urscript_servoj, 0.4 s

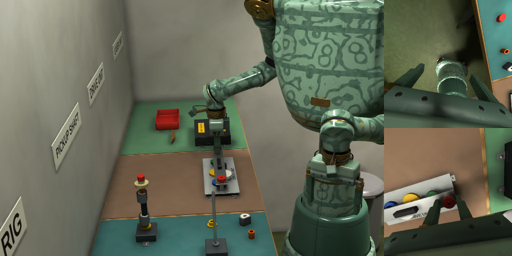R joints -38 4 26 122 52 -104 72, 122 -379 61, 0 1 -100, -85 -52 -1, 37. L joints 13 -2 -17 97 55 -139 71, 388 137 125, 0 0 -100, 0 -100 0, 110. Torso joints 492. Base. Camera 1497 507 808, -75 -54 -38, -57 82 -6
servoj([-0.6588, 0.0742, 0.4471, 2.1236, 0.9116, -1.8178, 1.2591]) # right
rq_move(169) # right
servoj([0.2264, -0.0321, -0.3045, 1.6925, 0.9527, -2.4182, 1.2372]) # left
rq_move(0) # left
set_torso([0.492])
set_base([0.000, 0.000, 0.0000])

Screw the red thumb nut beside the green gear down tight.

servoj([-0.7834, 0.3923, 0.2605, 2.1250, 0.9595, -1.6219, 0.5403]) # right
set_base([0.000, 0.000, -0.0006])
